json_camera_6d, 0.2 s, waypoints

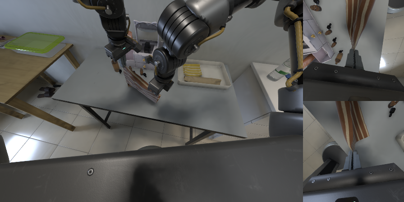R 27 -43 478, -11 38 92, 61 -71 37, 2. L -142 -184 505, -11 38 92, -61 70 -37, 3. Base. Head -5 58. Camera 555, 0 -53 -85
{"right": {"position": [0.027, -0.043, 0.478], "rotation": [-0.788, -0.597, 0.151, 0.606, -0.706, 0.367], "gripper": 0.002}, "left": {"position": [-0.142, -0.184, 0.505], "rotation": [0.786, 0.600, -0.149, -0.608, 0.705, -0.366], "gripper": 0.003}, "base": [0.000, 0.000, 0.000], "head": [-0.089, 1.011]}

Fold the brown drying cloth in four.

{"right": {"position": [0.032, -0.050, 0.475], "rotation": [-0.776, -0.614, 0.147, 0.620, -0.698, 0.359], "gripper": 0.000}, "left": {"position": [-0.134, -0.194, 0.501], "rotation": [0.780, 0.609, -0.144, -0.615, 0.701, -0.362], "gripper": 0.000}, "base": [0.000, 0.000, 0.000], "head": [-0.090, 1.010]}
